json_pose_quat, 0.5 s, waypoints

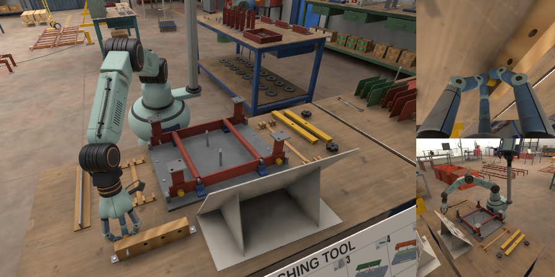R 631 -252 43, 26 0 -96, 96 1 26, 8, tips 0 -3 144, 16 5 145, -16 5 146. Base. Camera 1114 -156 676, -76 28 -58, 37 93 -4
{"arm": {"position": [0.631, -0.252, 0.043], "rotation": [0.096, 0.698, 0.704, 0.092], "gripper": 0.008, "thumb": [0.000, -0.003, 0.144], "index": [0.016, 0.005, 0.145], "middle": [-0.016, 0.005, 0.146]}, "base": [0.000, 0.000, 0.000]}

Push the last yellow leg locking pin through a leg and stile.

{"arm": {"position": [0.600, -0.252, 0.042], "gripper": 0.000, "thumb": [0.000, 0.004, 0.140], "index": [0.000, 0.000, 0.137], "middle": [0.000, 0.000, 0.138]}}
